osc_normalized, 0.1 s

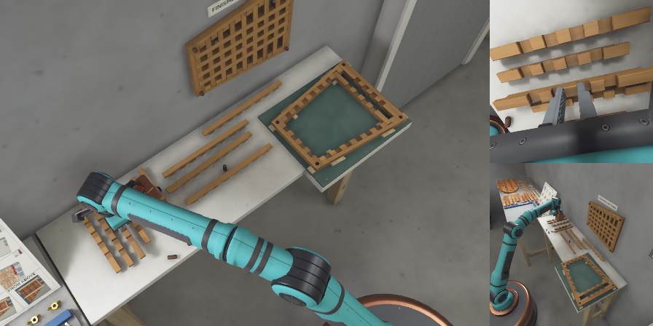R 904 345 50, 0 0 -100, 99 -13 0, 20. Camera 268 433 1419, 33 -32 -89, -70 -71 -1

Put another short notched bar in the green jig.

[-0.034, -0.120, 0.054, 0.000, 0.000, 0.000, 1.00]
